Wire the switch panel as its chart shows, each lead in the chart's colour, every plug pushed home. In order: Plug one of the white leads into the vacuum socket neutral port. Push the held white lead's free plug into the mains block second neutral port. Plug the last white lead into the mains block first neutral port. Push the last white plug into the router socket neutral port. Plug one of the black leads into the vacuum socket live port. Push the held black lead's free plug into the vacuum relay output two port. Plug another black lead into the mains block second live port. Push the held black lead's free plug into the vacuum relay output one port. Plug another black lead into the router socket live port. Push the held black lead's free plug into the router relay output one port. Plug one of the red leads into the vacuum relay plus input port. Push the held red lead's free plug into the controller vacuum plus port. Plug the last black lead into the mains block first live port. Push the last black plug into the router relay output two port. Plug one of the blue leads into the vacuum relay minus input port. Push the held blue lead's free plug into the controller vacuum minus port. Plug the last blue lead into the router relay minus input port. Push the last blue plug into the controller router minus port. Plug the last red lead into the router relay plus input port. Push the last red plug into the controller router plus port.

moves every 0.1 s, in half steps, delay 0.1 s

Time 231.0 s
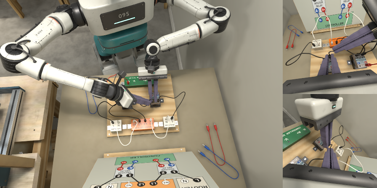C565 R506702331571571505548457424002e391626344 L512709336504581441400500493011e579643401

L500504500490500501500
L500508500496500501500
L500512500
R500502500 L500518500
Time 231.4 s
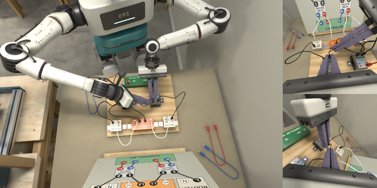C565 R506702331571571505548457424002e391626344 L512709336504575434400499493011e580645402

L500500500500500500500
R500500497 L500500500503500500500
hold
R500498500
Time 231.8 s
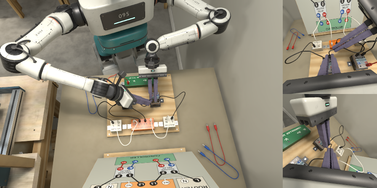C565 R506702331571571505548457424002e391627344 L512709336504576435400499493011e580645402

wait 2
L500502500
L498504501
L498508501
hold
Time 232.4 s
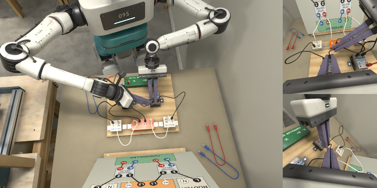C565 R506702331571571505548457424002e391626344 L512709336504575434400499493011e580646402

L500510500
hold
L498510501
L500510500
hold
L499508498
hold
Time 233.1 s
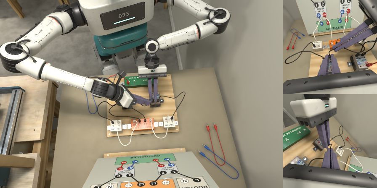C565 R506702331571571505548457424002e391626344 L512709336504575434400499493011e580646402

L497508500
L497508503
hold
L500510503
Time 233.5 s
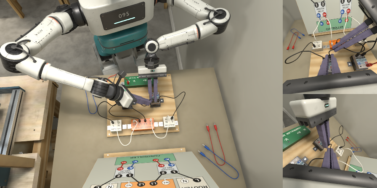C565 R506702331571571505548457424002e391626344 L512709336504575434400499492011e580646402

hold
hold
L501510504
L503510503
L503510500
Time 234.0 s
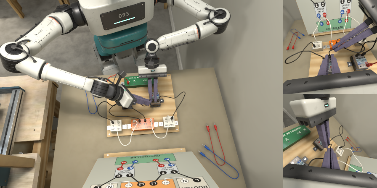C565 R506702331571571505548457424002e391626344 L512709336504574433400499493011e581646402

hold
L502510499
L503510497
L502508496
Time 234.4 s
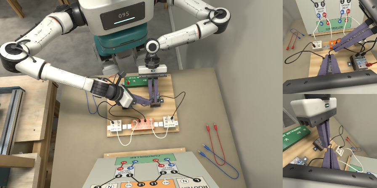C565 R506702331571571505548457424002e391626344 L512709336504575434400498493011e581646402

L499508496
hold
L497508497
L496508498
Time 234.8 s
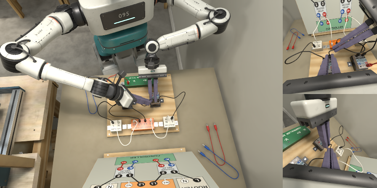C565 R506702331571571505548457424002e391626344 L512709336504575434400499492011e580646402

L494508500
L494508502
L493508504
L495508507
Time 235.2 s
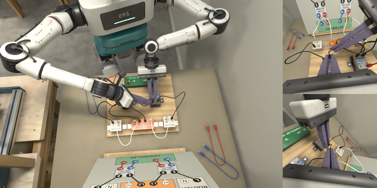C565 R506702331571571505548457424002e391626344 L512709336505575434400499492011e580646401

L497510508
L499510508
L501510510
L501510507
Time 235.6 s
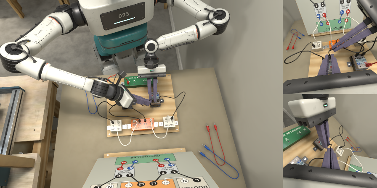C565 R506702331571571505548457424002e391626344 L511709336504574433400499493011e580646401

L501510502
hold
hold
hold
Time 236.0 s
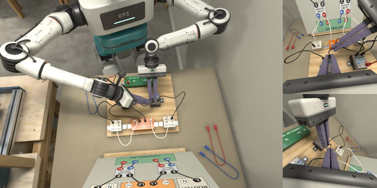C565 R506702331571571505548457424002e391626344 L511709336504575434400498493011e580646402

hold
L505510503
L508510501
L510510502
L511510501
hold
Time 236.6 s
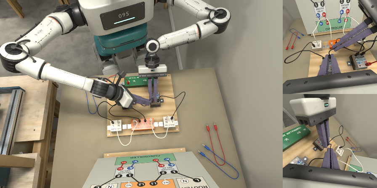C565 R506702331571571505548457424002e391626344 L512710337503575434400498493011e581646403

L503504497
L503506497500500500500
L503508497
L502508499
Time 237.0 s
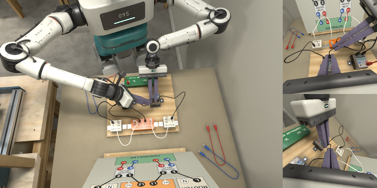C565 R506702331571571505548457424002e391626344 L512710337503575434400498493011e581646403

L502508499
L502510499
hold
L502510499
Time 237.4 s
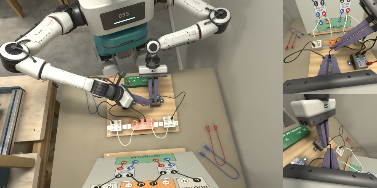C565 R506702331571571505548457424002e391626344 L512710337502575434400498494011e581647403

L500510500
hold
L502498499500500500500
hold
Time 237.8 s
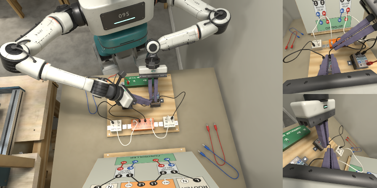C565 R506702331571571505548457424002e391626344 L512711337503575434400498494011e581647403

hold
hold
hold
L500498500
L500502500
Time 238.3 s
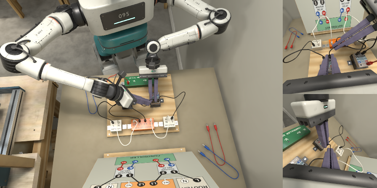C565 R506702331571571505548457424002e391626344 L512711337502575434400497494011e581647403

L500508500
L502512499
L500518497502500499500
L500522497
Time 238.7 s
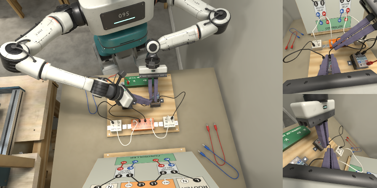C565 R506702331571571505548457424002e391626344 L512711337503574433400498494011e581647403

L502528499504498499500
L500532500
L500502497501500502500
L502502499504502502500
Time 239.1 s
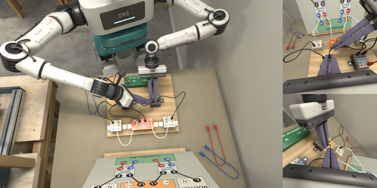C565 R506702331571571505548457424002e391626344 L512711337504573432400499493011e581648402

hold
hold
hold
hold
L500504500503498500500
